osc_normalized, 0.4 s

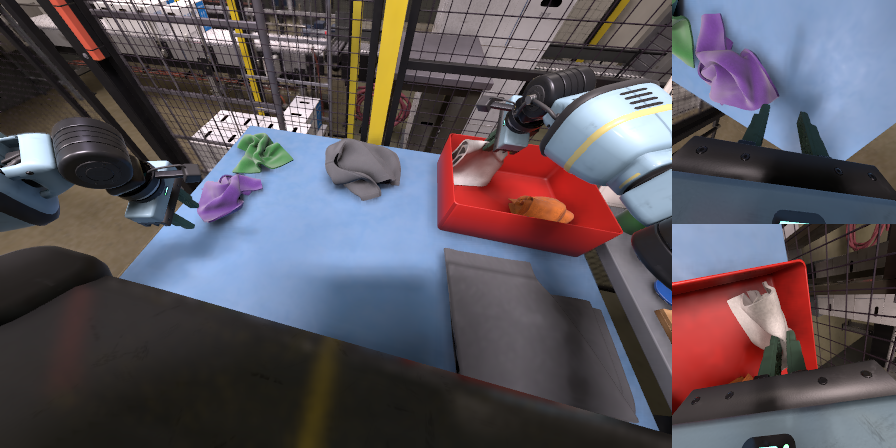R 792 -250 136, 53 1 -85, 85 1 53, 9. L 401 410 107, 25 6 -97, -93 -26 -26, 39. Base. Head 14 54. Camera 184 18 500, 56 14 -81, 25 -97 0

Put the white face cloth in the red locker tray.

[-0.094, -0.003, -0.060, 0.000, 0.000, 0.000, 0.89, 0.000, 0.000, 0.000, 0.000, 0.000, 0.000, 0.30, 0.000, 0.000, 0.000, 0.000, 0.000]
